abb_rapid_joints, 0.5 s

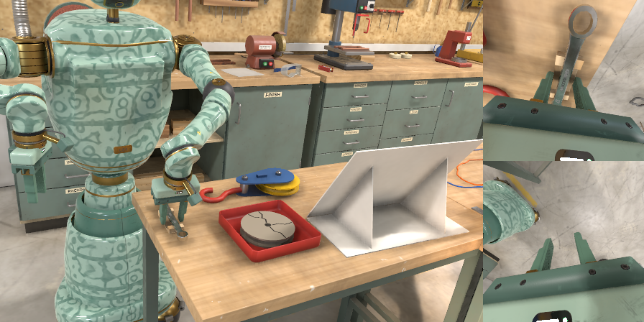R joints 106 63 -102 116 119 -99 23, 446 -297 114, 0 0 -100, 87 -50 0, 40. L joints 90 -2 -99 50 130 -104 77, 532 3 21, -23 3 -97, -13 -99 0, 37. Torso joints 274. Base. Camera 1438 -412 622, -76 52 -40, 53 84 8
T_ROB_R: MoveAbsJ [105.6,63.2,-102.3,116.2,119.0,-98.5,23.0], vmax, fine, tool0;
T_ROB_R: g_MoveTo 39.8;
T_ROB_L: MoveAbsJ [89.7,-1.7,-99.2,50.1,130.1,-104.0,76.6], vmax, fine, tool0;
T_ROB_L: g_MoveTo 37.0;
Set_torso [274.4];
Set_base [0.0,0.0,0.0];

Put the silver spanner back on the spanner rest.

T_ROB_L: MoveAbsJ [100.0,0.8,-99.0,56.6,141.4,-111.5,83.8], vmax, fine, tool0;
